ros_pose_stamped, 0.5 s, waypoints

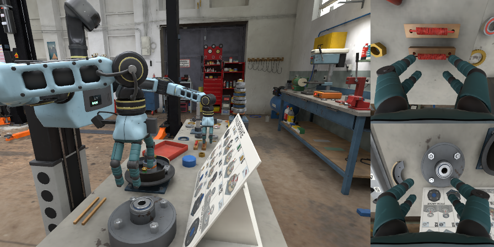R 411 -361 1042, 0 0 -100, 0 100 0, 69, tips 19 -42 131, 19 43 131, -19 42 131, -19 -43 131. L 548 323 888, 1 -2 -100, 1 100 -2, 60, tips 19 38 131, 19 -39 131, -19 -31 131, -19 30 130. Base. Camera 584 -749 1258, -15 96 -25, 99 15 -1
right_pose: {position: {x: 0.4111, y: -0.3608, z: 1.0421}, orientation: {x: -0.001, y: -1.000, z: 0.000, w: 0.001}}
right_gripper: {position: 0.0686}
right_thumb: {thumb_x: 0.0186, thumb_y: -0.0422, thumb_z: 0.1314}
right_index: {index_x: 0.0186, index_y: 0.0426, index_z: 0.1311}
right_middle: {middle_x: -0.0186, middle_y: 0.0425, middle_z: 0.1314}
right_ring: {ring_x: -0.0186, ring_y: -0.0425, ring_z: 0.1313}
left_pose: {position: {x: 0.5481, y: 0.3234, z: 0.8882}, orientation: {x: 0.006, y: 1.000, z: -0.008, w: 0.003}}
left_gripper: {position: 0.0605}
left_thumb: {thumb_x: 0.0188, thumb_y: 0.0378, thumb_z: 0.1309}
left_index: {index_x: 0.0186, index_y: -0.0389, index_z: 0.1312}
left_middle: {middle_x: -0.0186, middle_y: -0.0305, middle_z: 0.1306}
left_ring: {ring_x: -0.0186, ring_y: 0.0303, ring_z: 0.1303}
base: {forward: 0.0000, left: 0.0000, turn_left: 0.000}

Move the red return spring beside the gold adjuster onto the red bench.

right_pose: {position: {x: 0.4111, y: -0.3607, z: 1.0421}, orientation: {x: -0.001, y: -1.000, z: -0.001, w: 0.001}}
right_gripper: {position: 0.0685}
right_thumb: {thumb_x: 0.0184, thumb_y: -0.0421, thumb_z: 0.1316}
right_index: {index_x: 0.0186, index_y: 0.0424, index_z: 0.1310}
right_middle: {middle_x: -0.0186, middle_y: 0.0423, middle_z: 0.1313}
right_ring: {ring_x: -0.0186, ring_y: -0.0428, ring_z: 0.1313}
left_pose: {position: {x: 0.5478, y: 0.3229, z: 0.8775}, orientation: {x: 0.005, y: 1.000, z: -0.009, w: 0.005}}
left_gripper: {position: 0.0459}
left_thumb: {thumb_x: 0.0188, thumb_y: 0.0333, thumb_z: 0.1306}
left_index: {index_x: 0.0186, index_y: -0.0314, index_z: 0.1302}
left_middle: {middle_x: -0.0186, middle_y: -0.0314, middle_z: 0.1303}
left_ring: {ring_x: -0.0186, ring_y: 0.0320, ring_z: 0.1304}
